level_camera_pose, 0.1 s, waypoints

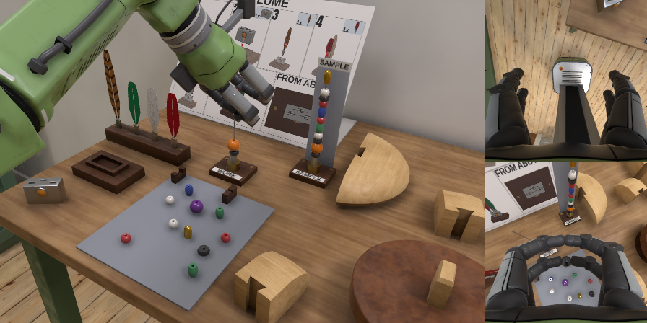R 20 240 536, 51 78 37, 58 0 -81, 0, tips 18 -8 130, 18 4 130, -18 14 130, -18 -14 130. L -435 279 406, 0 100 0, 96 0 -29, 126, tips 18 74 147, 18 -74 147, -18 -74 147, -18 74 147. Base. Camera 405, 2 53 85, 100 -3 0
R505560384551578537558500419000t500500500i500500500m500500500r500500500 L391570352500600500596500471126t500500500i500500500m500500500r500500500 B500500500

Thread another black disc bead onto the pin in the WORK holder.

R504551392551578537559500419000t500503498i500494497m500495498r500505498 L391570351500600500596500471126
